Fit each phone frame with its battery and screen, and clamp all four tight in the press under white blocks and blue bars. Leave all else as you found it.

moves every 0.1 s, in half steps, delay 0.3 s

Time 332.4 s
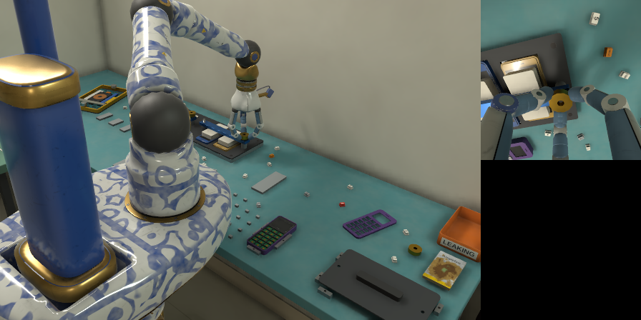C531 R503668561499600500507500400023t500481646i516510646m482509646e449568515

Rt500515493i482491490m518489490
R499498498500502500500t500505498i494497497m507496497
R499498498500500500500t500499500i501500500m499500500
R499498498500472500500t500499500i501501500m499500500e498502501
R500498500500438500500t500499500i501501500m499501500
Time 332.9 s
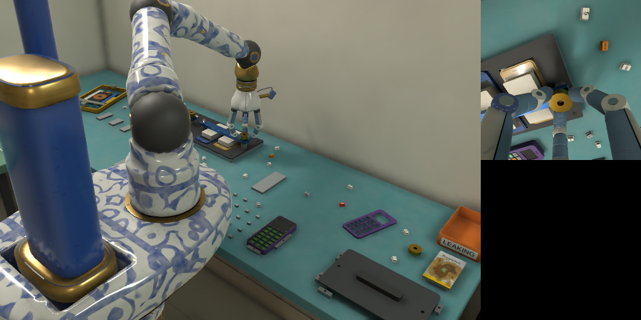C531 R503668561499600500499500400023t500481646i516510646m482509646e448568515

R500500500500408500500t500498500i502501500m499501500
R501500497500390500500t500496500i504502500m497503500
R499498498500382500500t500496500
R500498500500380500500e523478493
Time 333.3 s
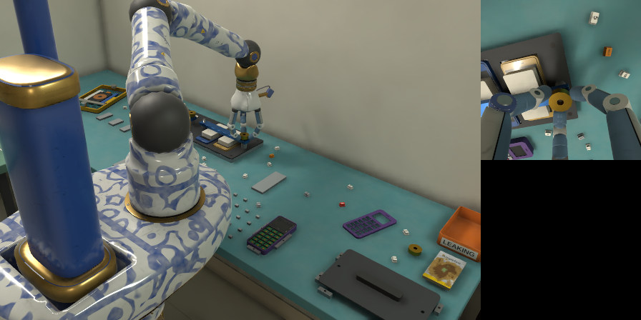C531 R503667561499600500519500402028t500478647i518511646m480510647e449568515

R500500500501382502500
R500500500501382502500i501500500
R500498500501380502500e527478491
R500498500500380500500
